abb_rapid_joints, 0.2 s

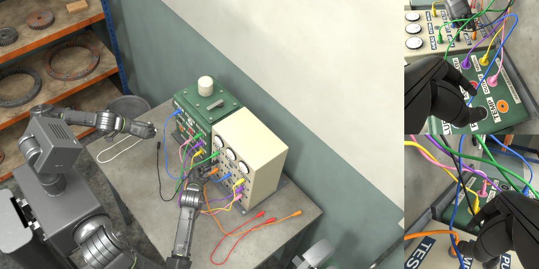R joints 19 28 -36 110 35 -41 -70, 546 -58 95, 85 2 -52, -2 100 0, 9, tips 13 24 104, 13 55 105, 6 37 62, -9 33 56, -18 33 51. L joints 15 61 -27 141 33 -57 -24, 461 198 186, 69 25 -67, -34 94 0, 9, tips 12 -24 104, 13 -55 105, 5 -36 62, -8 -34 56, -18 -33 50. Torso joints 792. Base. Camera 73 -689 1464, 35 47 -81, 80 -60 -1
T_ROB_R: MoveAbsJ [18.6,28.1,-36.0,110.4,34.7,-41.4,-69.7], vmax, fine, tool0;
T_ROB_R: g_MoveTo 9.1;
T_ROB_R: Set_thumb [12.7,24.0,104.1];
T_ROB_R: Set_index [12.9,54.9,105.0];
T_ROB_R: Set_middle [5.6,36.5,61.9];
T_ROB_R: Set_ring [-8.5,33.5,55.8];
T_ROB_R: Set_little [-17.8,32.6,51.2];
T_ROB_L: MoveAbsJ [15.3,61.1,-26.5,140.7,32.9,-57.3,-24.0], vmax, fine, tool0;
T_ROB_L: g_MoveTo 9.4;
T_ROB_L: Set_thumb [12.3,-23.6,104.3];
T_ROB_L: Set_index [12.8,-55.2,105.5];
T_ROB_L: Set_middle [5.5,-36.0,62.1];
T_ROB_L: Set_ring [-8.0,-33.8,55.6];
T_ROB_L: Set_little [-18.1,-32.8,50.2];
Set_torso [791.5];
Set_base [0.0,0.0,0.0];

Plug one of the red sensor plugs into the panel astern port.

T_ROB_R: MoveAbsJ [13.4,31.9,-32.1,124.5,32.4,-50.2,-63.0], vmax, fine, tool0;
T_ROB_R: g_MoveTo 9.6;
T_ROB_R: Set_thumb [12.4,23.6,104.4];
T_ROB_R: Set_index [12.1,55.3,104.9];
T_ROB_R: Set_middle [5.6,36.2,61.8];
T_ROB_R: Set_ring [-8.6,33.9,55.4];
T_ROB_R: Set_little [-17.8,32.6,50.2];
T_ROB_L: MoveAbsJ [15.3,61.0,-26.5,140.7,32.9,-57.3,-23.9], vmax, fine, tool0;
T_ROB_L: Set_thumb [12.3,-23.5,104.3];
T_ROB_L: Set_index [12.5,-55.1,105.5];
T_ROB_L: Set_middle [5.4,-36.1,62.3];
T_ROB_L: Set_little [-18.0,-32.9,50.3];
Set_base [-0.1,0.0,0.0];
